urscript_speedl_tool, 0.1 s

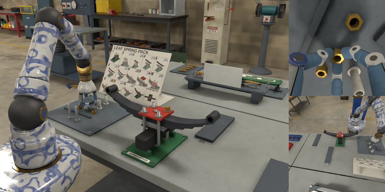R -290 555 1222, 0 100 0, 61 0 79, 13, tips 0 -15 146, 14 7 146, -12 7 146. Base. Camera 1441, -1 38 93, 100 2 0

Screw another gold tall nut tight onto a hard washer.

speedl(in_tool([0.000, 0.000, -0.110, 0.00, 0.00, -0.17]), a=5)
rq_move(255)
set_thumb([0.000, 0.000, 0.000])
set_index([0.000, 0.000, 0.000])
set_middle([0.000, 0.000, 0.000])
set_base([0.000, 0.000, 0.00])
